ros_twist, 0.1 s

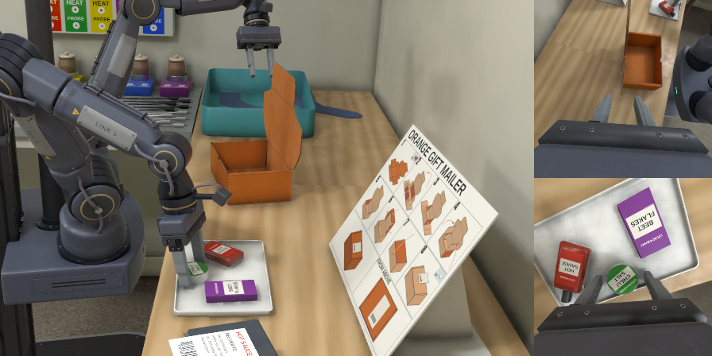R 239 -445 21, 16 -8 -98, -44 -90 0, 76. L 509 188 237, 0 -56 -83, -100 -2 1, 40. Base. Camera 83 -1623 677, 22 90 -37, 97 -23 3

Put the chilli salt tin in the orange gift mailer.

right_twist: {linear: {x: 0.000, y: 0.000, z: 0.000}, angular: {x: 0.00, y: 0.00, z: 0.00}}
right_gripper: {position: 0.050}
left_twist: {linear: {x: 0.000, y: 0.000, z: 0.000}, angular: {x: 0.00, y: 0.00, z: 0.00}}
left_gripper: {position: 0.040}
cmd_vel: {linear: {x: 0.000, y: 0.000}, angular: {z: 0.00}}
